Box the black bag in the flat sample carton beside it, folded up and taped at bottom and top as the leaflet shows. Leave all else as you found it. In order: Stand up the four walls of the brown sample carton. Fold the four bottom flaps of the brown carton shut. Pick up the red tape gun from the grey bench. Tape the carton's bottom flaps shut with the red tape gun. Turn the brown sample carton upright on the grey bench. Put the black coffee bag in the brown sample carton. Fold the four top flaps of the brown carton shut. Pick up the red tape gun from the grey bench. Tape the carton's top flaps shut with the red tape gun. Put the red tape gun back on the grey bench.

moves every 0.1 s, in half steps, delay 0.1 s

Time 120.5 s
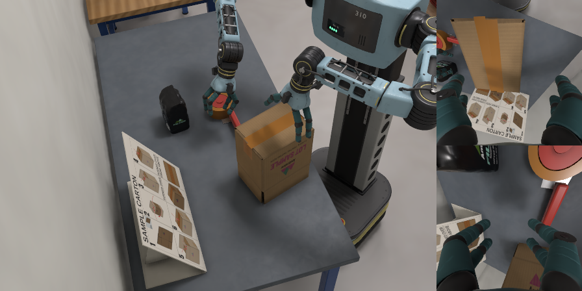C550 R473813549471589465583542537059t518462631i519538631m481538631r481462631e491737639 L530766489478597502552514415111t519576625i519424626m481423625r481576626e609721455

R449458429439452549500 L553476417556514495500t500488504i500513504m500513505r500487504
R467464437444444545500 L550508425556512501500t500490503i500511502m500511504r500490503
R487470445450436543500 L543538436554508508500t500486501i500514501m500511502r500486502
R509480454458428538500 L536568451551506512500t500487500i500513500m500513500r500486500
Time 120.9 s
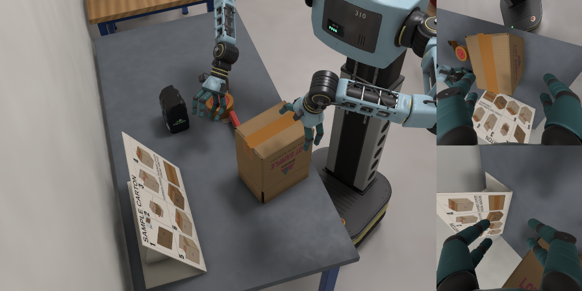C550 R464806537464564432559572536059t518462631i519538631m481538631r481462631e492736642 L538762478482593532546537419105t519561631i519440631m481437631r481562631e621725452

R530492464466422535500 L527588463545502514500t500489500i500512500m500512500r500488500
R547504477477420531500 L519604476540498516500t500489500i500511500m500511500r500489500e539558507
R562512489487418528500 L512614487533496516500t500488500i500512500m500512500r500488500e531556510
R578518498495418527500 L509618495527494516500t500495500i500505500m500512500r500490500
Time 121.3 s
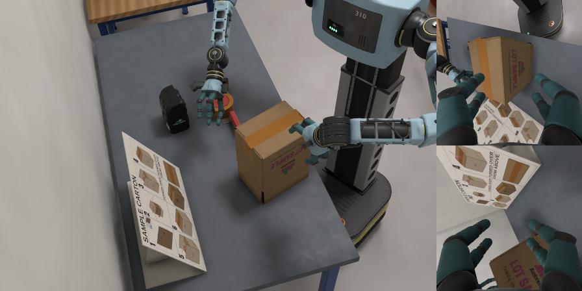C550 R469804530486544411528587539059t518462631i519538631m481538631r481462631e495741643 L541776473476581554541559430075t519545631i519454631m481451631r481547631e630734452

R594520501503416527500 L507620502521492516500t500495500i500505500m500504500r500496500
R610524504511416526500 L504620505517490517500i500504500m500504500r500497500
R621526506520416527500 L502622506514488516500t500496500i500505500m500504500r500495500
R629528511530420525500 L501622508512488517500t500491499i500515499m500515499r500485499
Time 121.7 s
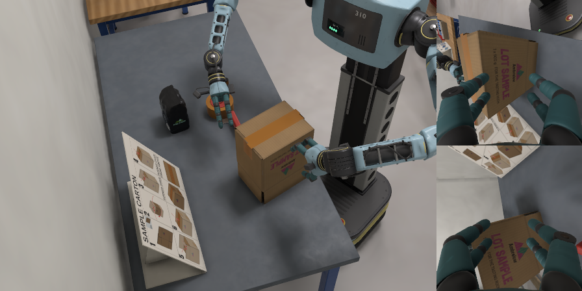C550 R484807529519546413497589546059t518462631i519538631m481538631r481462631e496746642 L541794473467571563538571440062t519539631i519461631m481459631r481540631e634743454

R628528514535426526500 L499616509510488516500t500497500i500504500m500504500r500496500e501552521
R594522513530446519500 L501584508t500502500i500497500m500498500r500503500e499536515
L502548506
hold
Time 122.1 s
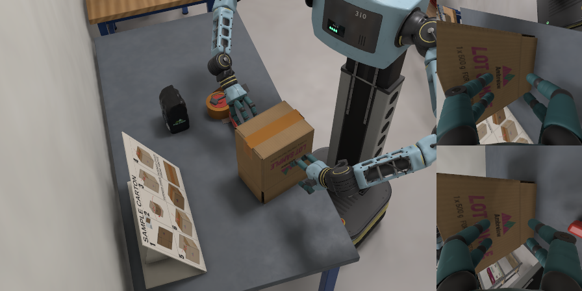C550 R502811531541562433468578553059t518462631i519538631m481538631r481462631e493746637 L541810474459564565535577446054t519536631i519465631m481464631r481535631e634751458

hold
R504500501501498502500
L501500502
hold
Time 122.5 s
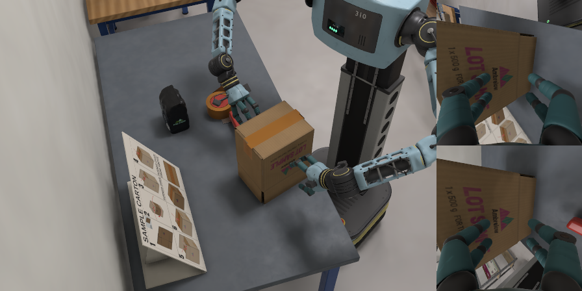C550 R503812531542564436465577554059t518462631i519538631m481538631r481462631e492746636 L541812474458564564535577446059t519538631i519462631m481462631r481537631e634752458

R503498501
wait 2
R501498504 L501498502
R499500504 L499498503
hold
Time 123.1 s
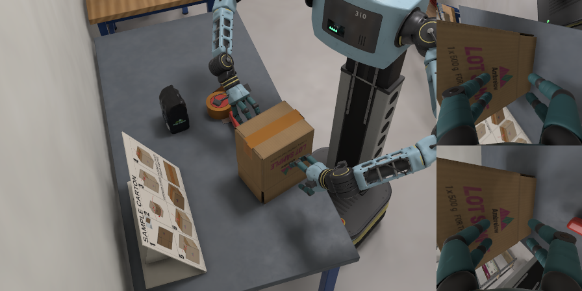C550 R503812532542564436465577554059t518462631i519538631m481538631r481462631e492746636 L541812474458564564535576446059t519538631i519462631m481462631r481537631e634752458

L501498502
hold
R503498501
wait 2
R520500484500508500500 L482498510500508500500
R535500468500514500500 L464498519500514500500
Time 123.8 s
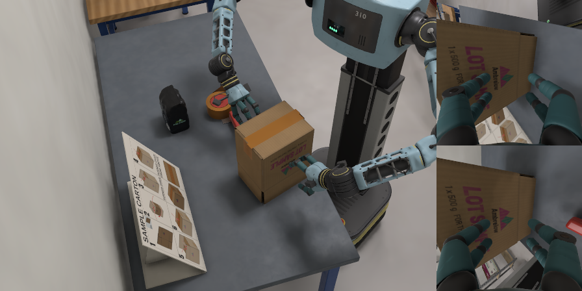C550 R503812532542564436465577554059t518462631i519538631m481538631r481462631e492746636 L541812474458564564535576446059t519538631i519462631m481462631r481537631e634752458

R539498461500514500500 L460498525500514500500
R530496466 L470500523
L485500518
R513496489 L495498515m500498500
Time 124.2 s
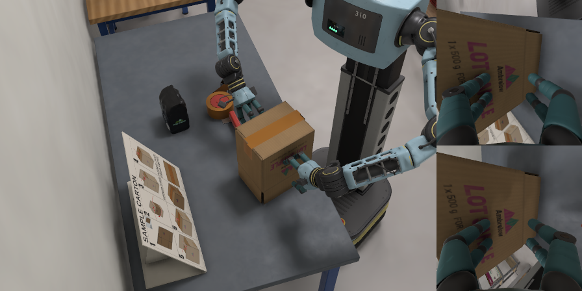C550 R507812527538565434468576556059t518463631i519538631m481538631r481464631e492748634 L536812477462564567532577444059t519538631i519463631m481464631r481538631e627754459

R510486492 L496488514
R508472493501500497500t500495501r500493501 L496474512501502497500i500495501m500494501
R501454491503502484500t500493501r500491501 L493454511511502490500i500493501m500492501
R499440492504502469500t500492501r500489501 L491440510524500483500i500490501m500489501
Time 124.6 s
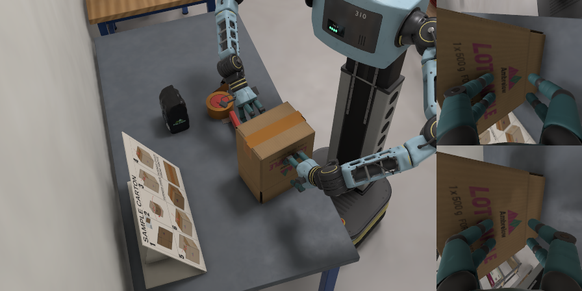C550 R508810526538564433469577556054t518467630i519538631m481538631r481469631e492747634 L535810477462564567532577444053t519538631i519469630m481469630r481538631e627753459

R499444492504502456500t501491501r500488501 L491442512534498475500i500488501m500486501
R502454493504502452500t501490501r500487501 L493456515541498471500i500487501m500485501
R506466494505504447500t501490500r500486500 L496466518542498468500i500486501m500484501
R511470494505504447500t501489500r500485500 L499472522542496468500i500485501m500482501e455502510
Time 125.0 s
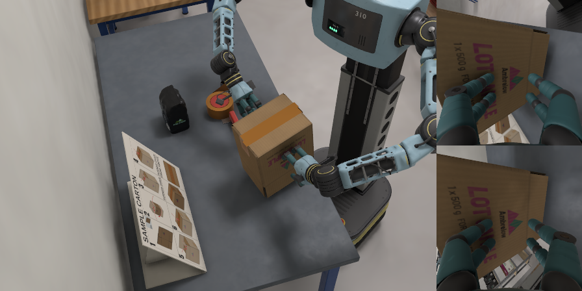C550 R508802526548557434484580558056t518466631i519538631m481538631r481467631e491746635 L534802477468557576541580457053t519538631i519468630m481469630r481538631e623752459

R516474497505506447500r500485500 L502476525542494468500i500484501m500481501e463502509
R520476497507508449500t501490500r500485500 L506478528541494466500i500483500m500481500
R525478498507510449500 L509480531541492466500i500483500m500480500
R527480497509510448500r500486500 L507480531539492467500i500483500m500481500
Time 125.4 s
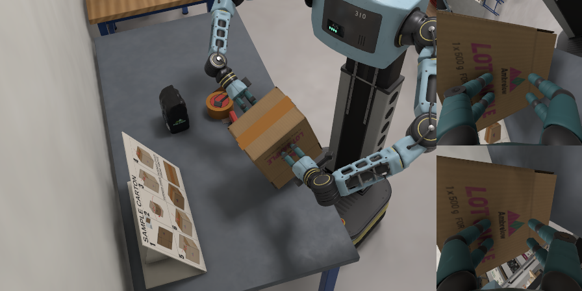C550 R509798527560544433509580560059t519462631i519538631m481538631r481464631e492749634 L535798479473544586556580477056t519538631i519465631m481466631r481538631e618752460

R526482495509510448500r500486500 L508482533539492467500m500482500
R523484494512512449500 L506484534539490465500i500486500m500483500
R523486492512512451500r500486501 L503486533537490466500
R520486491514512450500 L501486534536490464500m500488500
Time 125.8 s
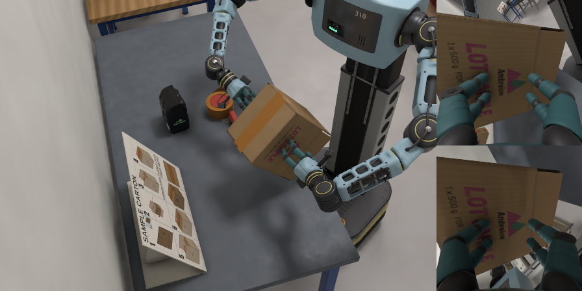C550 R511794528566526430537570561061t519461631i519538631m481538631r481462630e494751635 L537794481473527592572570501064t519538631i519457631m481457631r481538631e618755461

R517486488515514452500 L496488531536490464500i500494500m500491500e496528518
R512488485517514452500t501494501 L494490530534490465500i500498501m500496501e495532523
R509490484517516452500t500497501i500499500m500499500r500494501 L489492527533490463500i500502501m500500501e493534524
R504492482517516453500t500505500i500493499m500493499r500506500 L486492526532490463500i500506502m500504502e493532524
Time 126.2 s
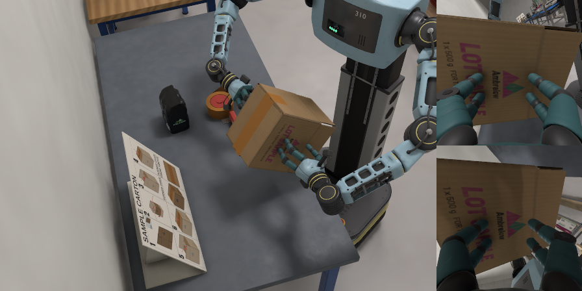C550 R512792527565514426556556561063t519459631i519538631m481538631r481461631e495753636 L536792482468515594581555519072t519538631i519450630m481449630r481538631e619758463

R500492481519516453500t500510499i500487498m500487498r500514499 L483494523531490461500i500509502m500507502e492530524
R496494478520516455500t500513498i500482497m500482497r500517497 L480494520531488461500i500511501m500510502e492530524
R492494477520516455500t500505500i500492499m500491499r500506500 L478496514531486461500i500511501m500511502
R492498477520516455500t500498501i500501500m500500501r500497501 L472496512529484462500i500509500m500510501
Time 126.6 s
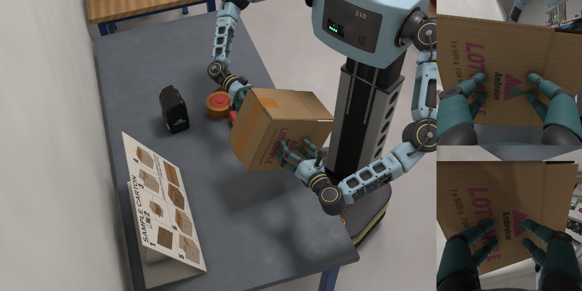C550 R511791526560505420574534558039t518471629i519527630m481527630r481475629e496754636 L534791484461506592588533535066t519538631i519456632m481453631r481540631e620763466

R490500478520518455500t500493502i500507501m500507501r500491502 L472498510529482462500t500498500i500503500m500503500e496522518
R490502478523518456500t500492502i500508501m500508501r500490502 L470500511528482460500t500491499i500509498m500510499r500485499e500522517
R491502480523518456500i500507501m500507500r500490502 L472502510528480460500t500486498i500516497m500517498r500476497e505518513
R490504484525518457500t500496501i500506501m500506501r500492502 L475502507526480459500t500491499i500513498m500515499r500479498e511512507
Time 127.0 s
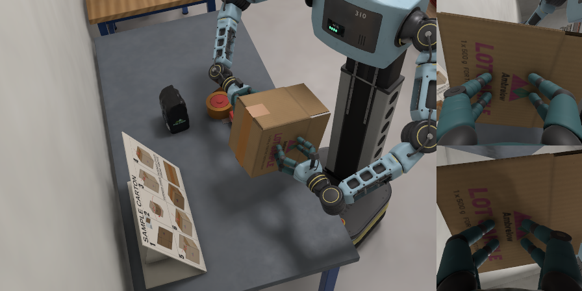C550 R507791523551501414585509551044t518468630i519529630m481529630r481473629e497755636 L530792483453502588588508547055t519536631i519465631m481462631r481541631e621766468

R490506489526518459500 L480502505524480460500t500499500i500505499m500509499r500490499e516514509
R493508492528520458500i500506501m500508502r500494501 L482506502523476458500t500506501i500496501m500499500r500498501e522514509
R496510495528520460500t501499500 L489508504523476458500t500509502i500493501m500494501r500503502
R499512498531522461500t501498500i500508501m500510502r500494501 L494510506521476457500t500510502i500493501m500493501r500506502
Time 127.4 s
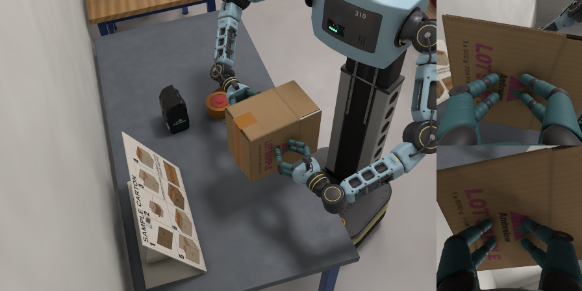C550 R504792522543501410589483542050t518464631i519531630m481529629r481467630e497754637 L528792482445503584582483555034t519525629i519475630m481474630r481527629e623768469

R502512499532522463500t500498500i500508501m500510502 L497512510518476455500i500494501m500494501r500506502
R504514501533522463500i500508501m500510502r500498500 L500512511517476453500t500509501i500495500m500495500r500506502
R504516501534522465500i500507501m500510502r500499500 L500514511517476453500i500496500r500506502
R506518500536522464500i500506501 L500516513515478452500i500497500m500497500
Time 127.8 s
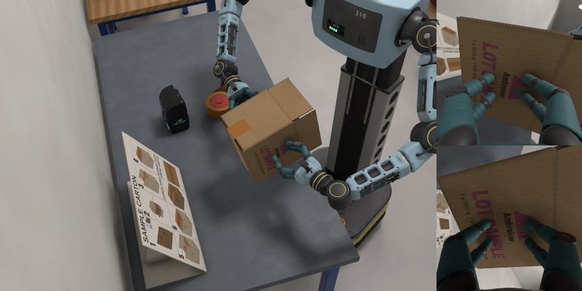C550 R503794523535508407586458529058t518462631i519537631m481536630r481462631e497751639 L527795481437509577568459560045t519529630i519467631m481467631r481530629e629767468

R507520502539520465500 L500516513515478452500r500506502
R507520502539520467500 L500518513512480451500t500508501i500498500m500498500r500507502
R506520500540518469500 L500518513512480451500
R506522500542518468500 L500520513510482450500
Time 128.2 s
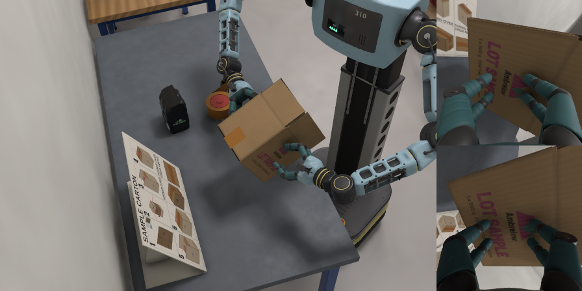C550 R503798525529518406578438512061t518462631i519540631m481540631r481462631e496747641 L528798480433520572549439562048t518529630i519465631m481464631r481529629e634765466

R506522500542516468500i500503500 L498520513510482450500
R506522500542514470500i500503500m500505502 L498518513509484452500
R506516500532510478500 L496514512506488464500
R508510497
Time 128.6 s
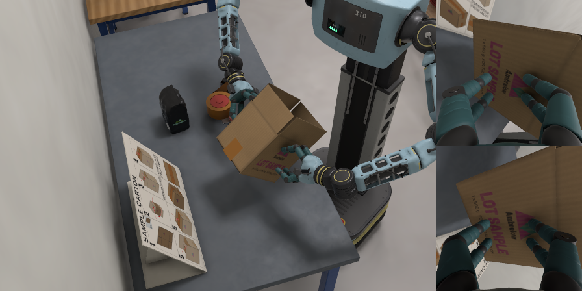C550 R502801526526532409565425492059t518462631i519538631m481537631r481462631e493743640 L529802480434533568525425562049t518529629i519464631m481464631r481529629e635761464

L496502512
Rm500510501
Rm500511501
Ri500507501
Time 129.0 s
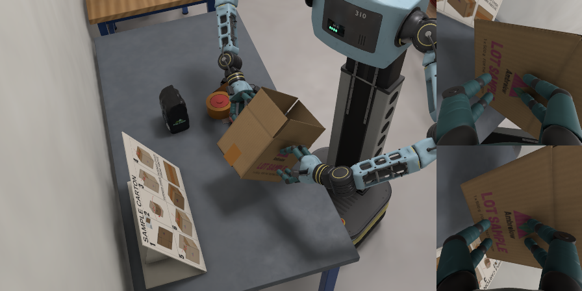C550 R502802526526537411560422485058t518462631i519536631m481534632r481462631e492740640 L529803480436538567517422561049t518529629i519464631m481464631r481529629e635760463

R509502495504500501500m500512500 L496500512499498496500
R509508497514502493500m500513500 L496506512501496485500e490486489
R508516497526504484500i500507500m500513500 L496514512502494470500
R506522500536506477500i500507500m500513500 L497520510504492458500
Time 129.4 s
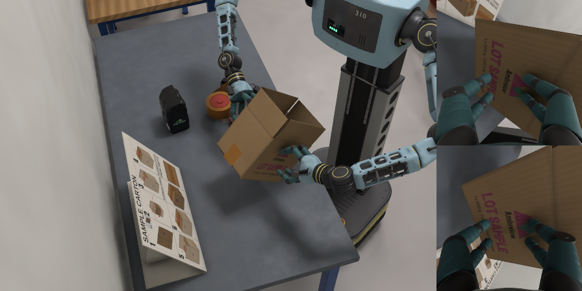C550 R502803526526539412560422483058t518462631i519537631m481536631r481462631e492740639 L529803480436539566515422561049t518529629i519464631m481464631r481528629e635759462

R504526499543506472500m500513500 L495522510505492449500
R502528499545506471500i500507500m500514500 L495524510505492447500
R500534500547504471500i500507500 L495526510504492446500
R498548501547504471500m500514500 L493542509504494446500
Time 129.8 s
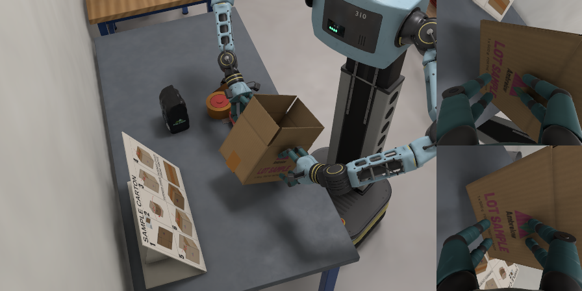C550 R502806527530550419547418467059t518462631i519538631m481536631r481462631e488736635 L529807480445551566494419558048t518528629i519464631m481464631r481527629e631755460

R496564499546502473500m500514500 L493556509505496447500
R497568499536500481500i500507500m500515500 L493562509503498461500
R499560498 L496556506
R500540506m500515499 L504540499
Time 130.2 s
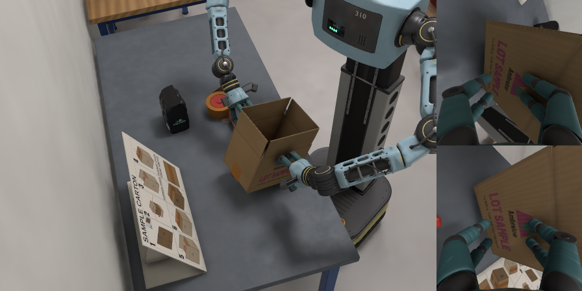C550 R501814528537561430533421448060t518462631i519538631m481537631r481462631e484734627 L529815480459562566471422555049t518529629i519464631m481464631r481527630e622754460

R498522513 L511524494
R498510513 L510510492
Ri500501500
Ri500496500m500506500
